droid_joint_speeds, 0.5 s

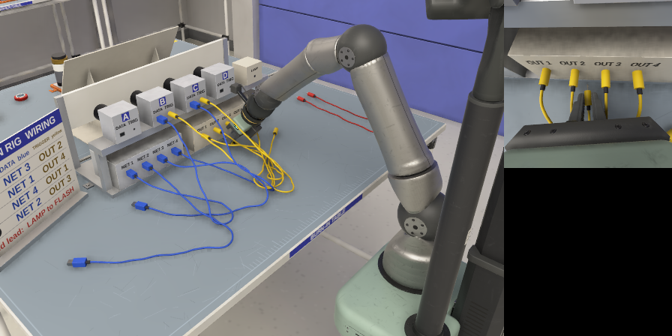R joints -5 25 -12 106 46 17 -53, 664 -22 28, 61 8 -79, 13 -99 0, 13. Torso joints 408. Base. Camera -270 861 752, 58 -60 -54, -73 -68 -2

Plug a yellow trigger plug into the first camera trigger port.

[-0.42, -0.38, -0.41, -0.02, -0.60, 0.35, 0.65, 1.00, 0.000, 0.000, 0.000, 0.000]
